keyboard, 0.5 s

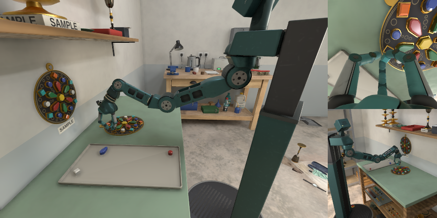R -304 427 729, -3 100 -1, 92 4 39, 17, tips 0 -14 150, 16 9 152, -15 9 152. Base. Camera 478, 0 40 92, 100 0 0

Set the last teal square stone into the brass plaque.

> a1 f10 w8 e1 x15
